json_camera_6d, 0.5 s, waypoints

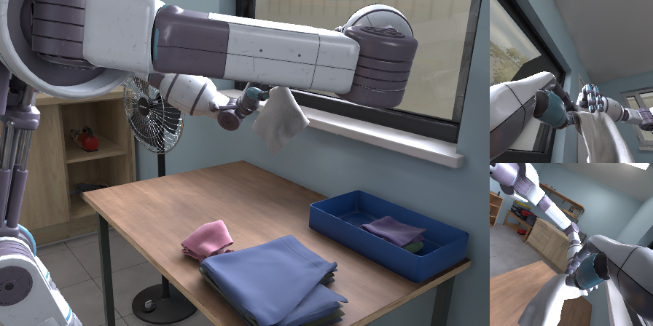R 112 -227 1274, -43 77 47, -74 -60 30, 0, tips 21 49 155, 31 69 156, 5 65 156. L 99 -221 1380, 55 25 -80, -32 95 8, 0, tips 21 -46 155, 30 -64 155, 6 -62 154. Base. Camera 619, 2 -95 -31
{"right": {"position": [0.112, -0.227, 1.274], "rotation": [-0.514, 0.218, -0.830, -0.741, -0.600, 0.301], "gripper": 0.000, "thumb": [0.021, 0.049, 0.155], "index": [0.031, 0.069, 0.156], "middle": [0.005, 0.065, 0.156]}, "left": {"position": [0.099, -0.221, 1.380], "rotation": [-0.774, -0.209, -0.598, -0.316, 0.945, 0.079], "gripper": 0.000, "thumb": [0.021, -0.046, 0.155], "index": [0.030, -0.064, 0.155], "middle": [0.006, -0.062, 0.154]}, "base": [0.000, 0.000, 0.000]}

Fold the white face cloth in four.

{"right": {"position": [0.107, -0.206, 1.278], "rotation": [-0.609, 0.178, -0.773, -0.665, -0.646, 0.375], "gripper": 0.000, "thumb": [0.022, 0.060, 0.151], "index": [0.030, 0.061, 0.153], "middle": [0.006, 0.060, 0.154]}, "left": {"position": [0.084, -0.235, 1.378], "rotation": [-0.740, 0.026, -0.673, -0.228, 0.931, 0.286], "gripper": 0.000, "thumb": [0.023, -0.063, 0.149], "index": [0.029, -0.053, 0.152], "middle": [0.006, -0.058, 0.153]}, "base": [0.000, 0.000, 0.000]}
